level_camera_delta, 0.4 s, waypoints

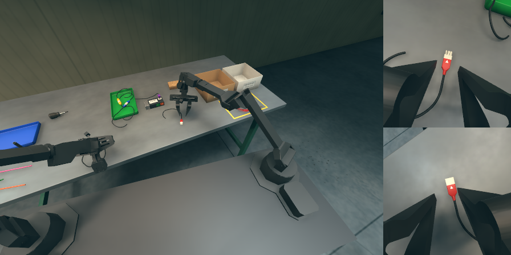R -49 600 614, -7 90 -43, -100 -9 -3, 30. L -436 604 413, -28 77 58, 90 1 43, 30. Camera 653, 0 76 65, 100 0 0

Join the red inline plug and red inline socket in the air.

R498504500500500500500 L502506502500501500500
